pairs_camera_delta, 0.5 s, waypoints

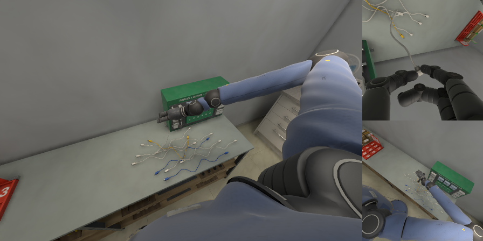R -130 -9 764, -78 21 58, -59 3 -81, 0, tips 0 -22 168, 15 3 174, -15 -25 119. Base. Head -24 47. Camera 922, 0 -68 -73

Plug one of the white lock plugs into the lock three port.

position x=+123 y=+78 z=+137 rotation rx=-6.1 ry=+20.7 rz=+11.5 thumb thumb_x=+0 thumb_y=+10 thumb_z=-4 index index_x=+0 index_y=-12 index_z=-6 middle middle_x=+0 middle_y=+0 middle_z=+0 | base forward=+0 left=+0 turn_left=+0.0
